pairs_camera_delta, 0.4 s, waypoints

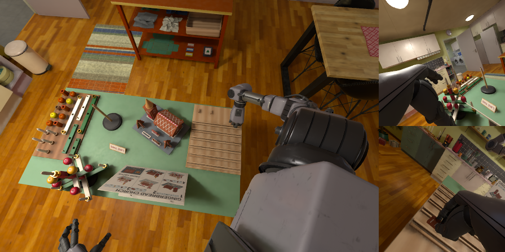R 291 -18 977, 1 37 93, -10 93 -37, 2, tips 15 37 124, 21 55 125, 5 54 125, -11 40 61, -27 38 55. L -324 346 517, -28 -17 95, 79 53 32, 96, tips 15 12 123, 26 -105 124, 5 -106 125, -16 -106 122, -40 -102 103. Base. Head -59 69. Camera 1001, 0 -36 -93

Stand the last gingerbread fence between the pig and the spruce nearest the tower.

R: position x=-7 y=-17 z=-82 rotation rx=-3.0 ry=+0.3 rz=-1.0 grip=-1 thumb thumb_x=+1 thumb_y=+10 thumb_z=-3 index index_x=-1 index_y=-6 index_z=-2 middle middle_x=+0 middle_y=-4 middle_z=-2 ring ring_x=+0 ring_y=+1 ring_z=-3 little little_x=+0 little_y=+1 little_z=-2 | L: position x=+0 y=+0 z=+0 rotation rx=+0.0 ry=-0.1 rz=+0.0 | base forward=+0 left=+0 turn_left=+0.0 | head pan=+0.1 tilt=+0.0
